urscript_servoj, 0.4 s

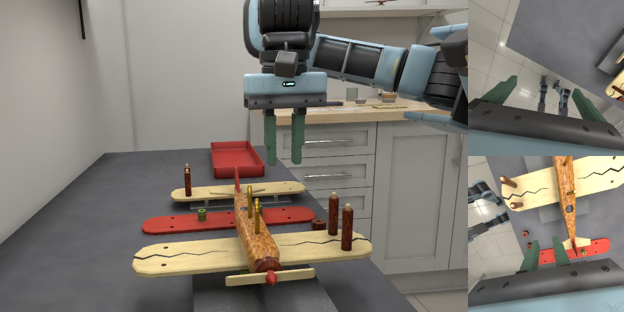R joints 141 50 -92 116 -74 96 -10, 451 -223 162, 0 0 -100, 97 -24 0, 27. L joints 145 42 -90 113 -69 97 -108, 444 169 202, 0 0 -100, 0 -100 0, 110. Torso joints 326. Base. Camera 713 254 288, -35 -91 -22, -93 36 -3
servoj([2.4575, 0.8793, -1.6059, 2.0246, -1.2966, 1.6738, -0.1704]) # right
rq_move(193) # right
servoj([2.5313, 0.7244, -1.5707, 1.9646, -1.1970, 1.6949, -1.8767]) # left
rq_move(0) # left
set_torso([0.326])
set_base([0.000, 0.000, 0.0000])

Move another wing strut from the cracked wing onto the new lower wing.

servoj([2.4727, 0.6843, -1.5947, 2.0580, -1.2528, 1.6134, 0.0517]) # right
servoj([2.5334, 0.7231, -1.5693, 1.9632, -1.1955, 1.6964, -1.8762]) # left
set_torso([0.325])
